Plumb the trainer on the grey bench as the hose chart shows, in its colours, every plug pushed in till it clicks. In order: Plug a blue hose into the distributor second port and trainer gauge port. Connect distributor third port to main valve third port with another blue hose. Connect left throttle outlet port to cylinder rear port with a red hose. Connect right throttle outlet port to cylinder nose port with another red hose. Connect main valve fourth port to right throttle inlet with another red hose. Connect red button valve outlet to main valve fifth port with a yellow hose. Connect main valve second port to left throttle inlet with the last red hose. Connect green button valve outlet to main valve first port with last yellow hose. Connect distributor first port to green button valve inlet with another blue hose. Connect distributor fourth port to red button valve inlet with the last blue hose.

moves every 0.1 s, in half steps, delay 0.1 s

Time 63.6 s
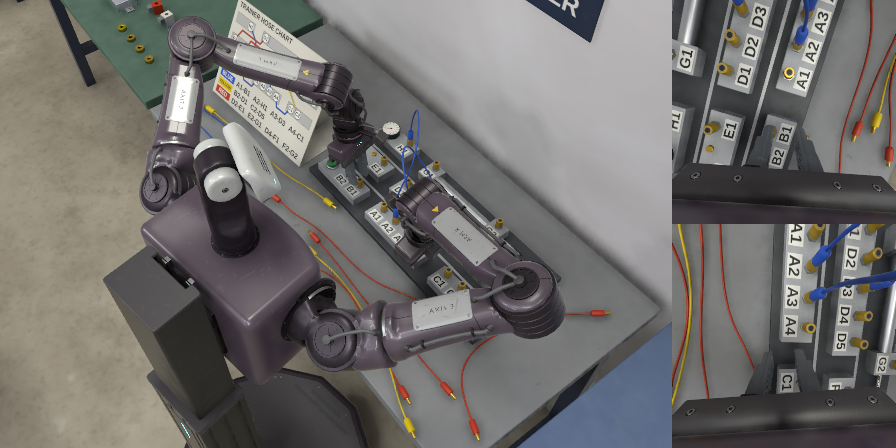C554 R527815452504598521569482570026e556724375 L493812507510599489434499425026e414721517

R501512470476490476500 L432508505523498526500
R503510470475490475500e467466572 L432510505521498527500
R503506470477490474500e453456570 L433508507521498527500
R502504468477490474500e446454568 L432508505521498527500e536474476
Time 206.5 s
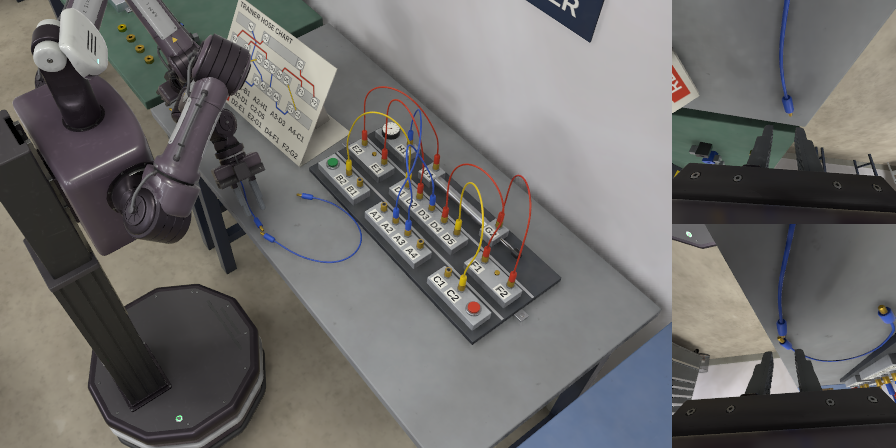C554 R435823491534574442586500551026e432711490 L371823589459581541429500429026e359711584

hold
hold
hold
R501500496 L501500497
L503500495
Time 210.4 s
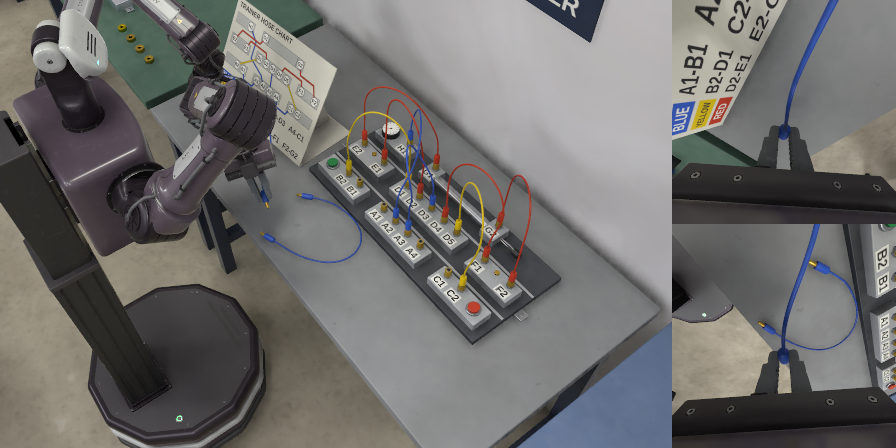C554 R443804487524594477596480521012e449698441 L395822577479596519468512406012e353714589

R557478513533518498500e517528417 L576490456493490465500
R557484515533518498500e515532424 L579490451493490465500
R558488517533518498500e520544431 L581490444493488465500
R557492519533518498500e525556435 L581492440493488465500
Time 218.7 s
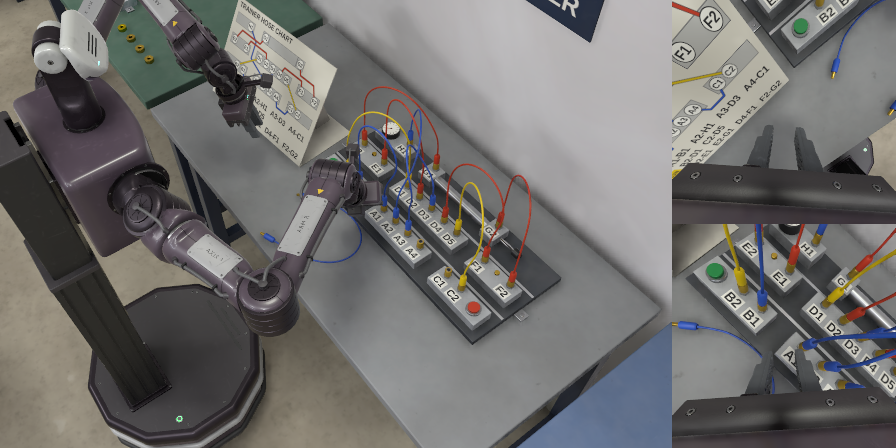C554 R499814490522586547598479493026e457749388 L433800538523597509487512402026e368716583

R482510497480480498500 L413460556505508528500e426438480
R484512495482480495500 L410462554505508528500e427446475
R485512494482478495500 L409466551505508528500e434458477
R489510493480478498500 L407470549507508527500e443472485
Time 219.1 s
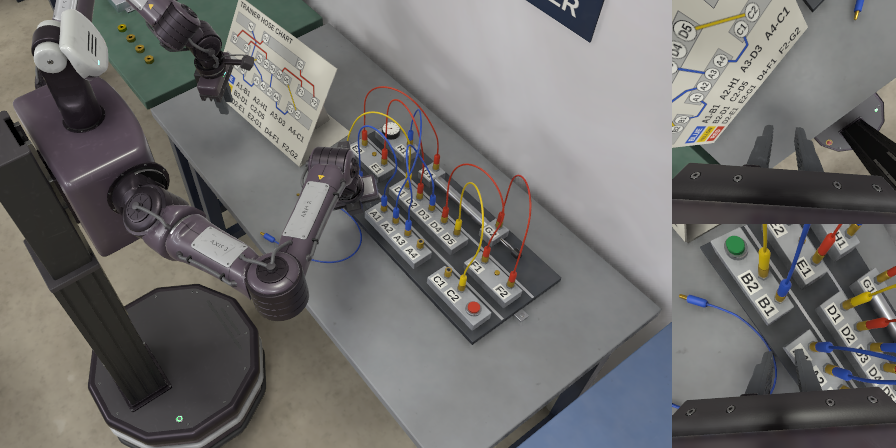C554 R496817490517591537597477512026e461746393 L414792550504599512479512403026e351703580

R492510494480480498500 L405474550507510527500e448482489
R498506494482480497500 L410478546504508526500e451476480
R501500491484482497500 L416480540504506524500e456476474
R504496492489488497500 L428484530504506520500e467484481
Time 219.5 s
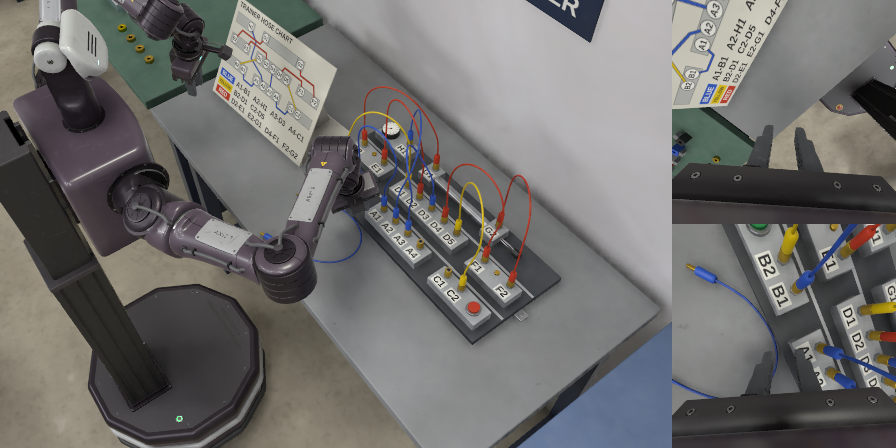C554 R495818488513596526593479530026e464742399 L395787560487598516471511405026e338698577

R503496495493492498500 L442488523502504514500
L467494515502502508500
R500498500 L487498506
hold
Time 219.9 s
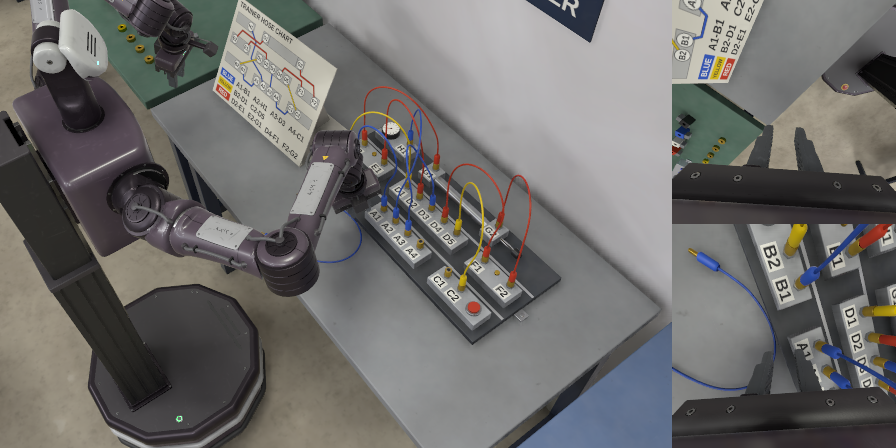C554 R496818487513597523591479536026e465741402 L385785564479596518467511406026e331696575

hold
hold
hold
B499497497
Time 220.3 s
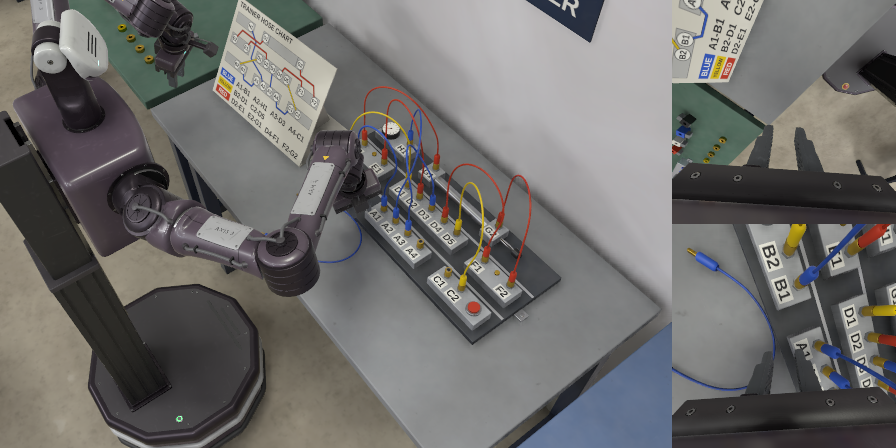C554 R496818487513597523591479535026e465741402 L385785564479596518467511406026e331696575

L497500499 B497488488
B493476476
B489464464
B486454455
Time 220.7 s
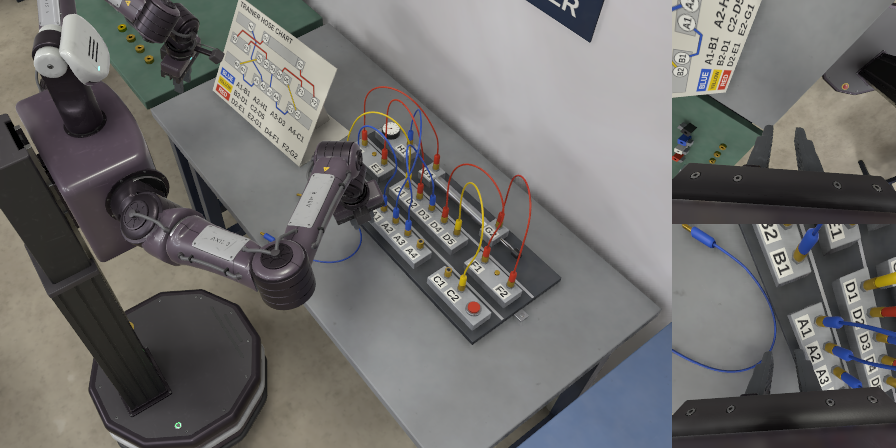C554 R499818475515597521593479531026e464741393 L391785557480596519463510408026e336696571

B484448448
B483446446
B483447446
B485451451
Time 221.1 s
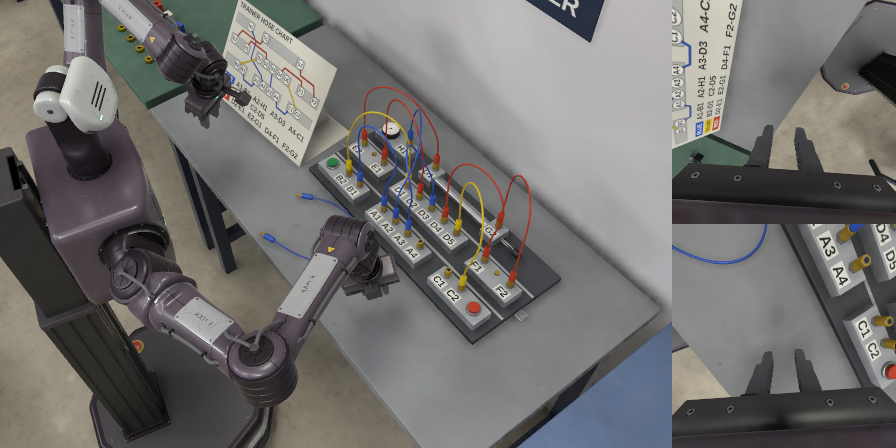C554 R505818427518596520597479516026e457741355 L412785525483596522448511415026e358696550

B487458457
B490467466
B494479478
R498496507498500501500 B497491491
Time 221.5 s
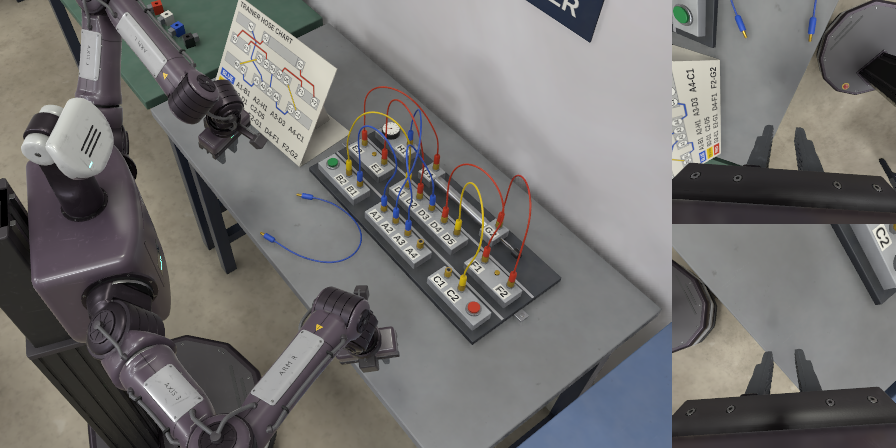C554 R503818392520596518598479504026e447741324 L423784500486596525438511422026e374696530

hold
hold
hold
hold
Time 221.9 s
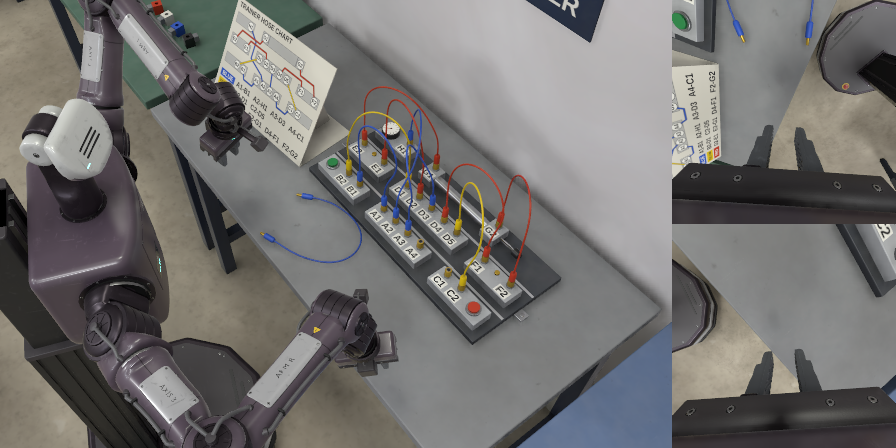C554 R503818392520597516598480504026e446740321 L423785501486596524438510422026e376697528

hold
hold
R497498503
hold
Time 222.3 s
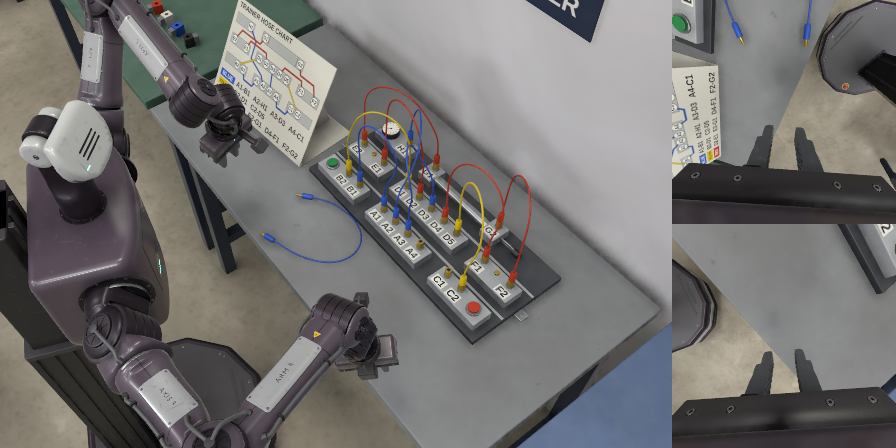C554 R503818390520597517598480503026e446740320 L424785499486596524438511422026e376696528

hold
R507488496494494502500 L503520489504502505500
R516478491488486502500 L510540474508506512500
R524472484484482503500 L520554464509508516500e597494441
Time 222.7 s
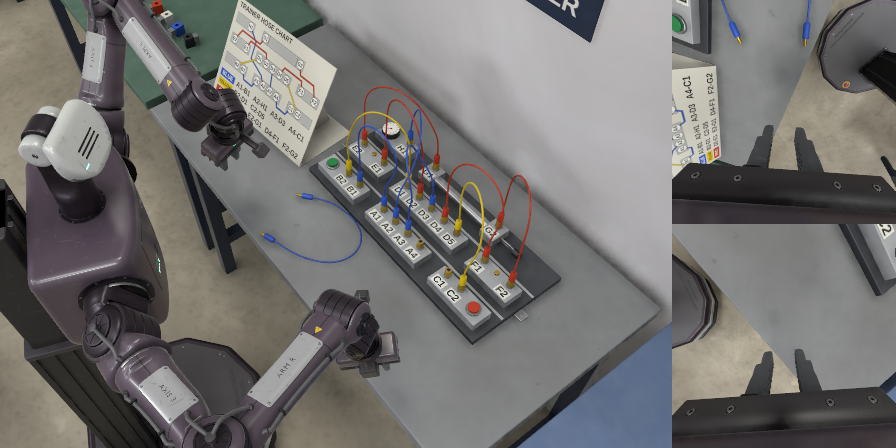C554 R504816390518597515598480507026e447740321 L424788498484595526437510423026e379696526

R524468477480478504500 L527562460510508518500e599492415
R518462471478476505500e518460536 L531564460513508519500e605506403
R513460468478476505500e510452537 L534564462513508521500e609528402
R509458470478476503500e509450539 L537564465513508521500
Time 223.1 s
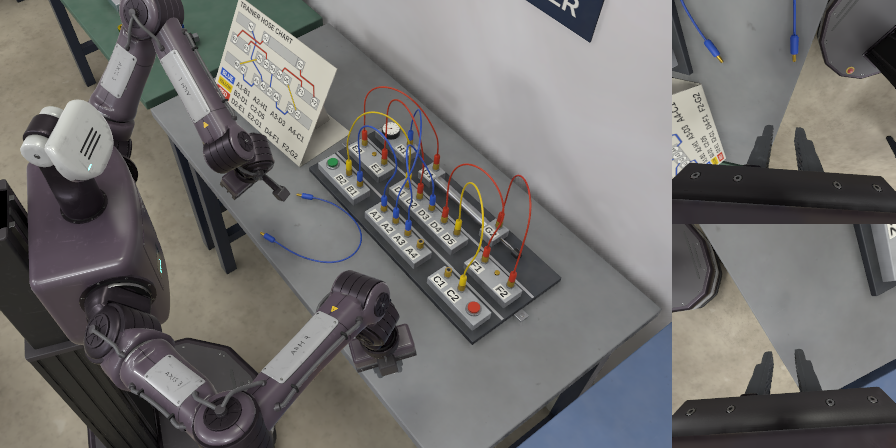C554 R509809384513599503596486526026e450733328 L431801489472589536431507428026e401695509

R509456470476474504500e505448541 L540564468513510521500
R510458474478476505500e503448543 L536560474511510520500
R510464478480480504500e503454543 L529558480509508516500
R508480485484484503500e506470538 L518552490508506512500
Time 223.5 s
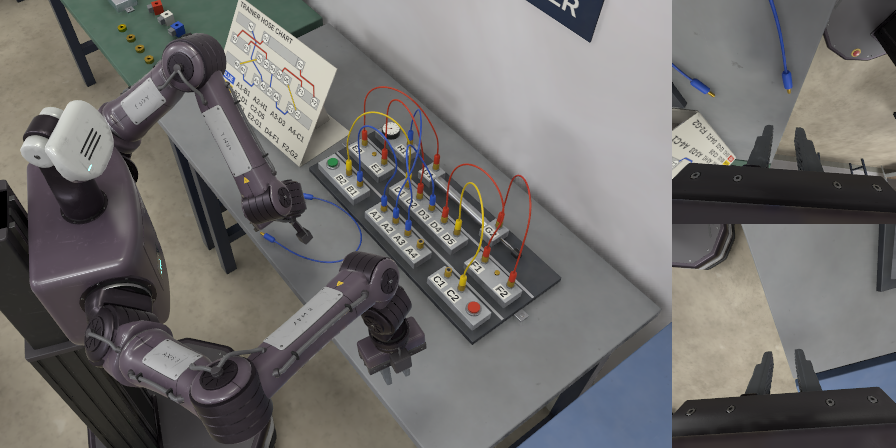C554 R512801378511599489589495545026e451722335 L440815482461579547425502434026e421706488

R507496489486486502500 L506544498508506510500
R503502495492492501500 L500524500
R499502498 L498506501501500502500
hold
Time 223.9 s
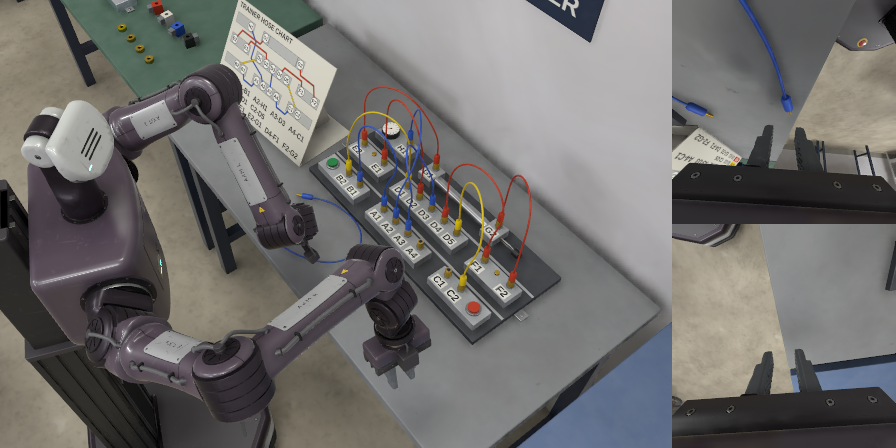C554 R514800376511598482585500552026e452717341 L442823481457574551423500436026e428716477

R496498501
hold
hold
L498508501500488500500
L496518501500476500500
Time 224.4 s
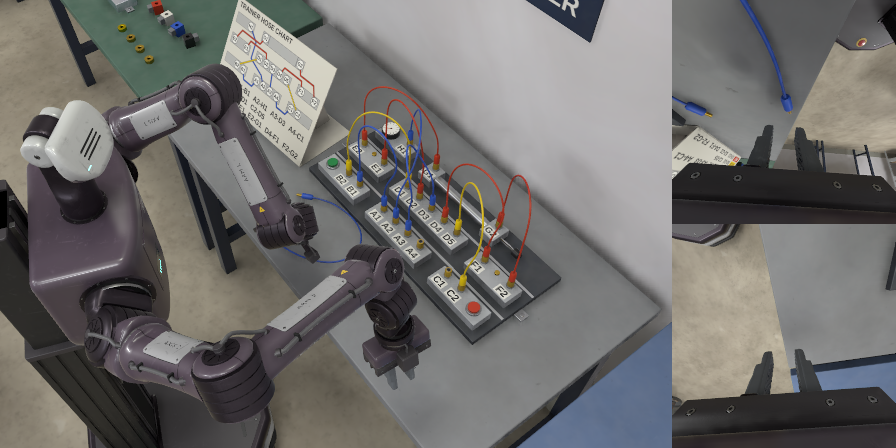C554 R514800376511598482585500552026e452718341 L442823481457574551423500436026e428716477

L496524501499472498500
L496526499499474498500
L496528499500480500500
L496526501500488500500
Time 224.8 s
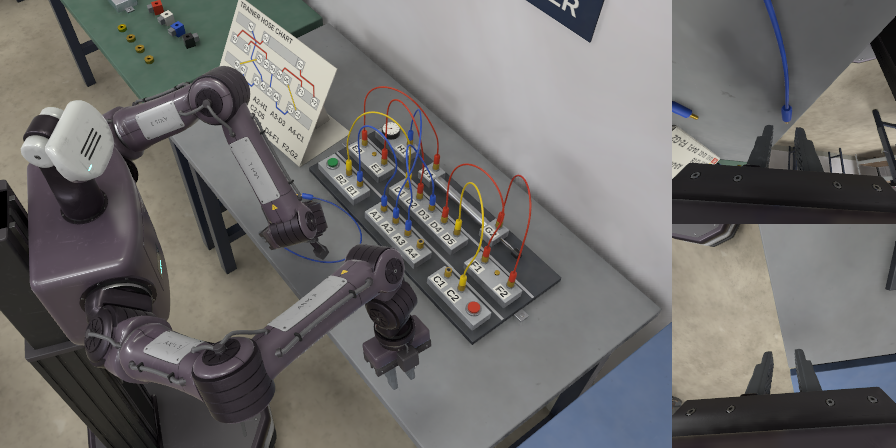C554 R514800376511598482585500552026e452718341 L441828481448574542437500422026e431721482

L498524501
L497520499
L498510501
L496502501
